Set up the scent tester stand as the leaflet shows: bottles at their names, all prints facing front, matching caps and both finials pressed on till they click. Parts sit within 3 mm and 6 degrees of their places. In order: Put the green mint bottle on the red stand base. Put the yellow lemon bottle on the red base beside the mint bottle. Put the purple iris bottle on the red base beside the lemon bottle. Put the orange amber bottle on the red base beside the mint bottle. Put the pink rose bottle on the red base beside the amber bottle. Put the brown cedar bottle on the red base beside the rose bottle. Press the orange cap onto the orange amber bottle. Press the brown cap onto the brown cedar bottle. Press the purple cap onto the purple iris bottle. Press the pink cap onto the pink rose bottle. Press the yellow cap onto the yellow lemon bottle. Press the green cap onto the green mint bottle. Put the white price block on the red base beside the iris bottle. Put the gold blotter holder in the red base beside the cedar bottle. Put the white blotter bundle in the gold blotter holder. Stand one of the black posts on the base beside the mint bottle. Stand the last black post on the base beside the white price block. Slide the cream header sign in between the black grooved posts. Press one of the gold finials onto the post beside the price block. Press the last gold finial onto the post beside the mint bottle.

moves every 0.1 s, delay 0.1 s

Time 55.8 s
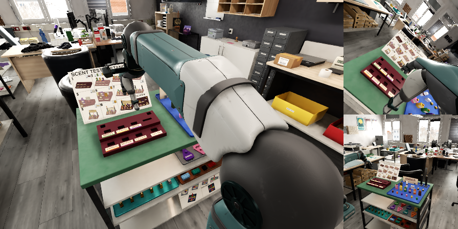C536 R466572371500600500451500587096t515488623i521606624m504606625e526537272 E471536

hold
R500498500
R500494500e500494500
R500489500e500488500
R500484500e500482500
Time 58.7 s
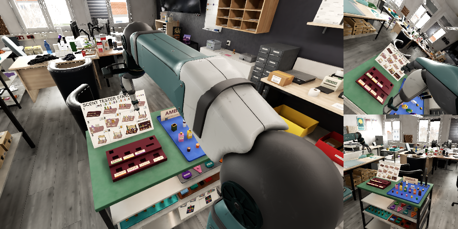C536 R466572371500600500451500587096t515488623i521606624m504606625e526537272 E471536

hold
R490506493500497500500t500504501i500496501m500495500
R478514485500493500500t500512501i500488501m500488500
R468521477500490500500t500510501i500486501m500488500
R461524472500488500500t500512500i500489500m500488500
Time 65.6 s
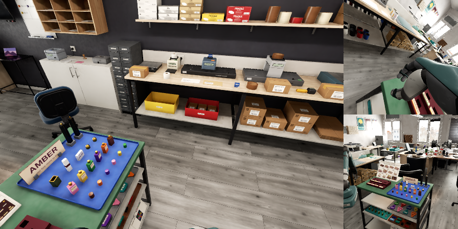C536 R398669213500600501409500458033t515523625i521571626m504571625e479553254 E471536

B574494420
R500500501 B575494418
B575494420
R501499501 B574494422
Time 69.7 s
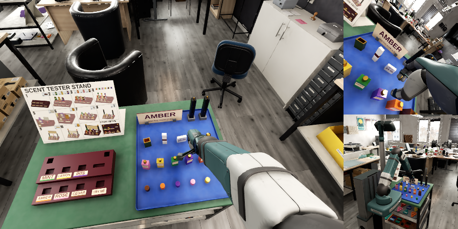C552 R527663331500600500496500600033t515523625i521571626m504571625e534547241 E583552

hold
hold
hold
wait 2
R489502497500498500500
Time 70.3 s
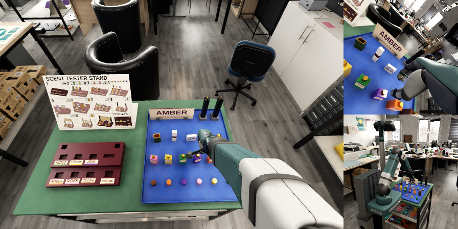C553 R534663329500600500503500600033t515523625i521571626m504571625e535547239 E587553

R478504493500496500500
R468505491500494500500
R464505490500493500500
R464505490500493500500
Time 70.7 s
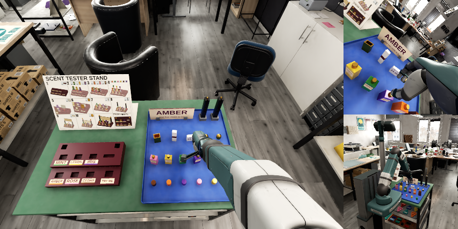C553 R524664326500600500496500600033t515523625i521571626m504571625e531546238 E587553

R468506491500494501500
R479512494500496501500
R491519497
R498524500
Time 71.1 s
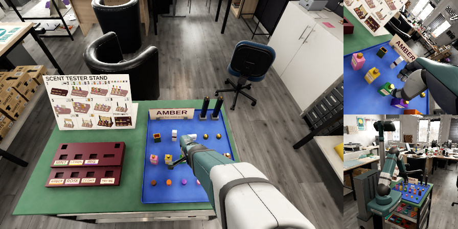C553 R514668323500600500489500599033t515523625i521571626m504571625e527548240 E587553

R499525500
R499521500
R500516499
R501509499
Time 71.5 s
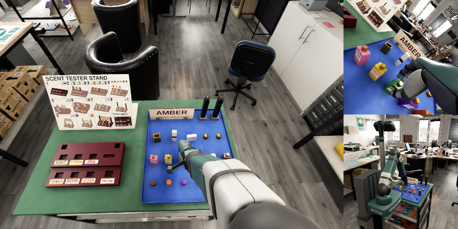C553 R513678323500600500489500599033t515523625i521571626m504571625e526553246 E587553

hold
R500500500
R500500500500500500500
Rt500507500i500493500m500495501
Rt500512500i500488500m500489501
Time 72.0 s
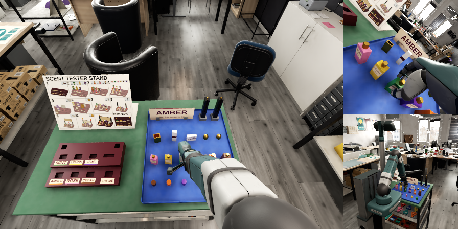C553 R514679323500600500489500599033t515523625i521571626m504571625e526553246 E587553

Rt500506500i500493500m500489500
Rt500505499i500494499m500493499
Rt501506498m500499498
Rt501514496i500492497m500498498
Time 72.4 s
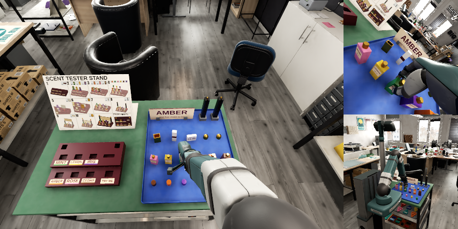C553 R514679323500600500489500599019t515528625i521563626m504562626e526553246 E587553

Rt502520494i499488496m500496498
Rt502520494i499487496m500494498
R500497500
R500486501
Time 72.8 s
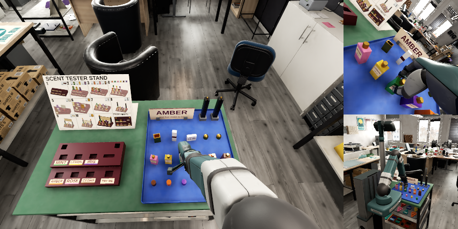C553 R514679323500600500489500599017t515531624i521562626m504563625e526553246 E587553

R501473503i499487495
R504459508500501500500
R506453511500502500500
R506458512
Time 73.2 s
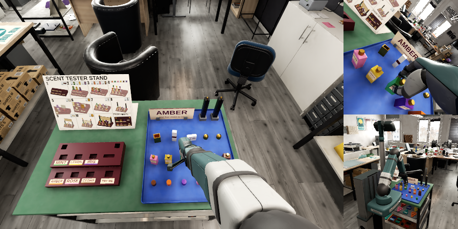C553 R514669325500600500490500599017t515531624i521562626m504563625e527549241 E587553

R505469510500501500500
R503483506
hold
hold
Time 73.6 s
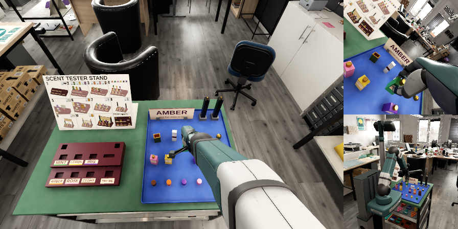C553 R516656329500600500491500600017t515531624i521562625m504563625e529544235 E587553

hold
B498500500
B494500500
B486500499
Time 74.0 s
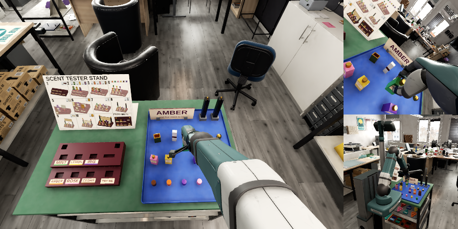C553 R516656329499600500491500600017t515531624i521562625m504563625e529544235 E587553

B478500498
B471500498
B464500497
B457500497
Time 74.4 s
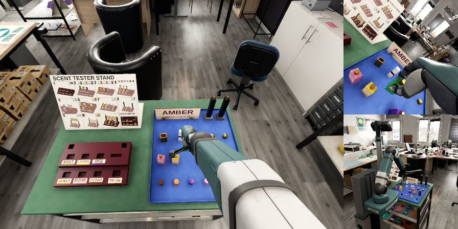C553 R516656329499600500491500600017t515531624i521562625m504563625e530544235 E587553

B451500496
B446500497
B440500497
B435501497
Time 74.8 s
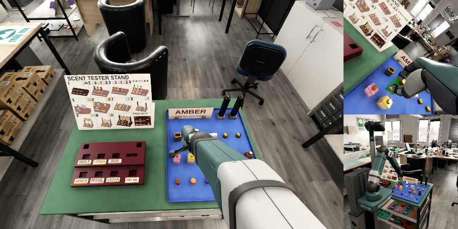C553 R516656329499600500491500600017t515531624i521562625m504563625e528544235 E587553

B432501496
B429500498
B427500499
B425500497
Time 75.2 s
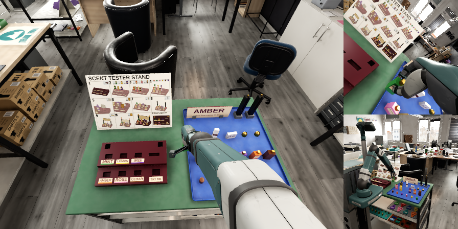C553 R516656329499600500491500600017t515531624i521562625m504563625e532544235 E587553

B424501496
B424500497
B426500498
B427500498
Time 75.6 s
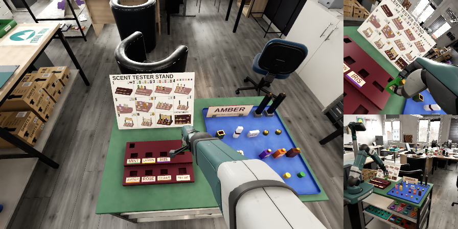C553 R516656329500600500491500600017t515531624i521562625m504563625e529544235 E587553

B429500497
B432500497
B436500497
B440500497
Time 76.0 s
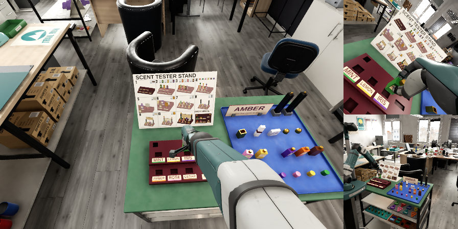C553 R516656329500600500491500600017t515531624i521562625m504563625e529544235 E587553

B445500498
B451500498
B458500498
B465500498
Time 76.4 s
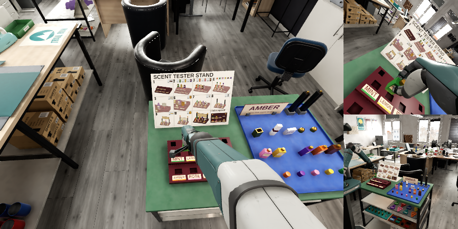C553 R516656329500600500491500600017t515531624i521562625m504563625e529544235 E587553

B472500499
B479500499
B486500500
hold
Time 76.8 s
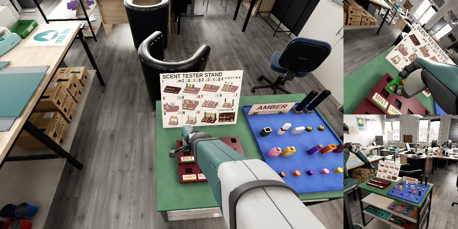C553 R516656329500600500491500600017t515531624i521562625m504563625e530544235 E587553

hold
hold
R504507501 B500500500
R506514501500501500500
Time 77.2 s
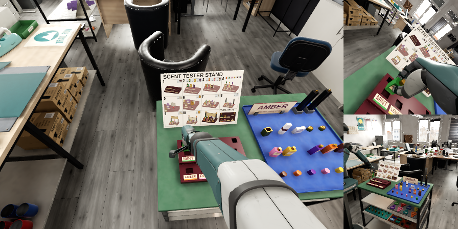C553 R517657329500600500492500600017t515531624i521562625m504563625e529545236 E587553

R509518502
R509518502500501500500
R505516501
R502514500
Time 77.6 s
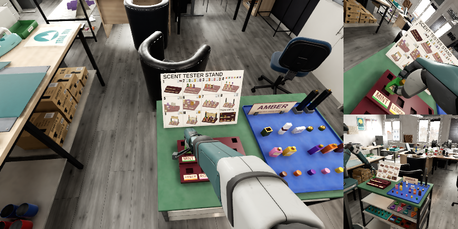C553 R520664330500600500493500600017t515531624i521562625m504563625e529547239 E587553

R501510500500500500500
R501507500
R500504500t501519494i500487496
hold
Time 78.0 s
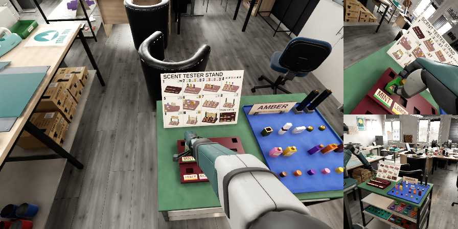C553 R520668330500600499493501600017t515531624i521562625m504563625e529549242 E587553

hold
hold
R500500499
R499502499
R498504499
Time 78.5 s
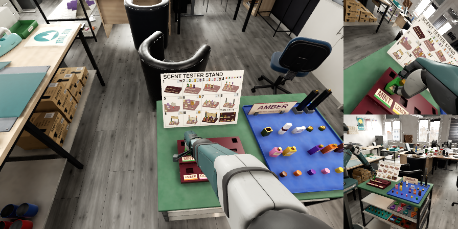C553 R520668330500600499493501600017t514531624i521562626m504563625e529550242 E587553

R499505500
R500506500
R500506500
R500505499
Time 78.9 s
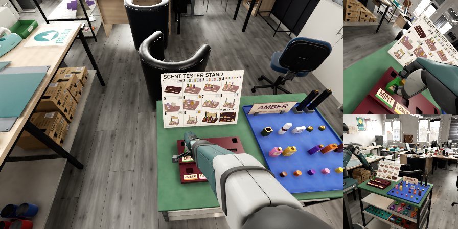C553 R519670329500600499493501600017t514531624i521562626m504563625e529551244 E587553

R500505499
R500505499
hold
hold
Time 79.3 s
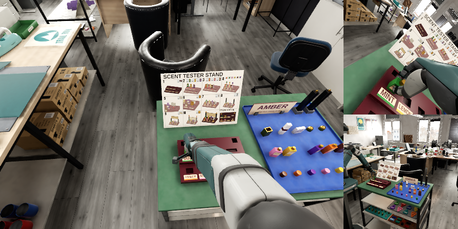C553 R519673329500600500493500600017t514531624i521562626m504563625e529552245 E587553

Rt503519493m501495498
hold
Rt502512497i499492498m500497499
R500499500t500502500i500498500m499499500
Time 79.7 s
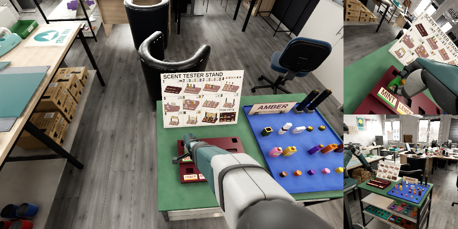C553 R519673329500600500493500600017t514531624i521562626m504563625e529552245 E587553

Rt499498500i500501500m499501500
R500498500t499496500i500503500m500504500
R500493500t500493499i500508499m500508499
R500481500t501493500i500509499
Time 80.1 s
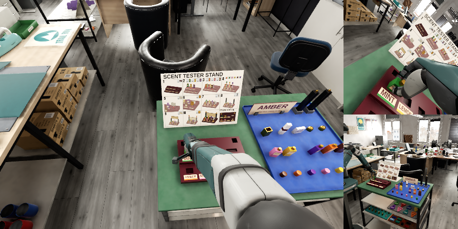C553 R519672329500600499493501600023t514527625i521565626m504566626e529551244 E587553

R506472498500501500500t501496500i500506500
R522473495500504500500i500502500
R538484492500507500500m501500500
R549499491500510500500
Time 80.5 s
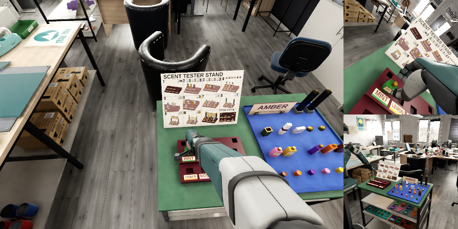C553 R523663329500600500496500600035t515522624i521572626m504572625e531547239 E587553

R549510491500510500500
R540515492500508500500
R528513494500505500500
R515507496
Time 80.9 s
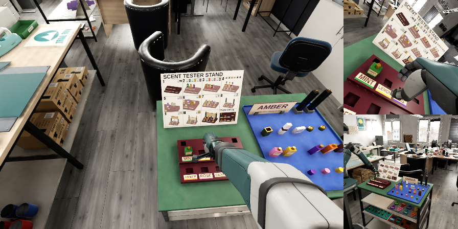C553 R541665325500600500509500600034t515522624i521572625m504572625e537547238 E587553

R506502498500501500500
hold
hold
B501500500
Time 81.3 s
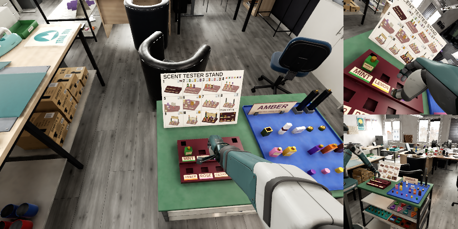C553 R545667324500600500511500599034t515522624i521572625m504572625e539547239 E587553

B507500500
B516500501
B526500502
B536500502
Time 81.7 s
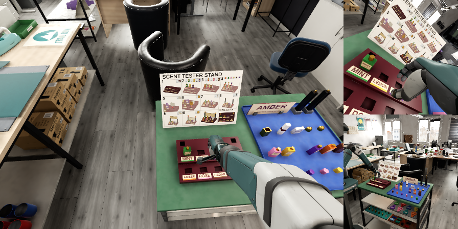C553 R545667324500600500511500599034t515522624i521572625m504572625e540547239 E587553

B545500503
B552500503
B559500504
B565500504
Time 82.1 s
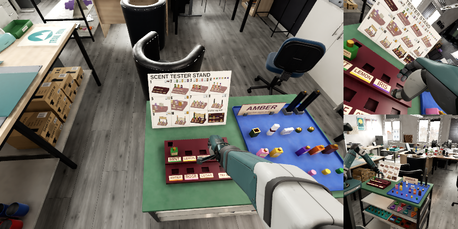C553 R545667324500600500511500599034t515522624i521572625m504572625e539547239 E587553

B569500505
B572500504
B573501504
B572501504
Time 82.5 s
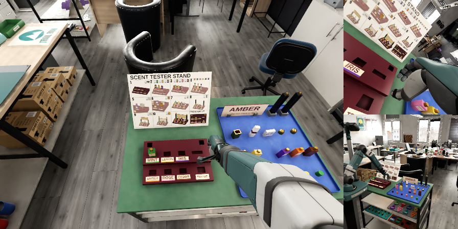C553 R545667324500600500511500599034t515522624i521572625m504572625e539547239 E587553

B570500503
B568500502
B563500503
B557500504
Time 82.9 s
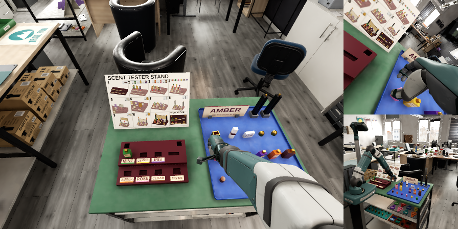C553 R544667324500600500511500599034t515522624i521572625m504572625e538547239 E587553

B550500503
R499500500 B543500503
B534500502
B524500501
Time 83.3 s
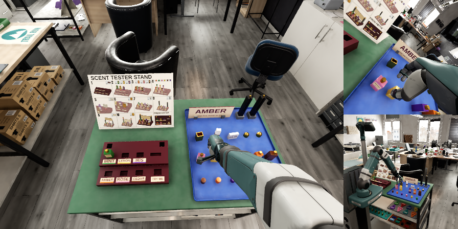C553 R544667324500600500511500599034t515522624i521572625m504572625e538547239 E587553

B514500501
hold
hold
hold
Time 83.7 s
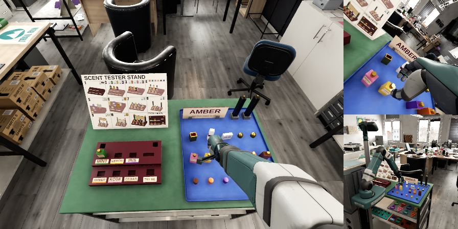C553 R544667324500600500511500599034t515522624i521572625m504572625e538547239 E587553

hold
hold
hold
hold
